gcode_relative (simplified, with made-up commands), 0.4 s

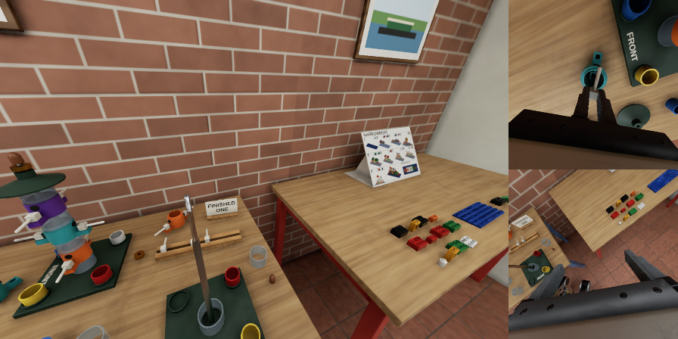R 339 -267 434, 54 20 -82, 34 -94 0, 110. L 73 755 100, 1 0 -100, 18 -98 1, 15. Base. Camera 124 36 499, 83 36 -43, 40 -92 0

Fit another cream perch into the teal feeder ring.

T2 G91 G1 X19.2 Y3.7 Z-1.0 A0.3 B0.6 C0.5 S7.8
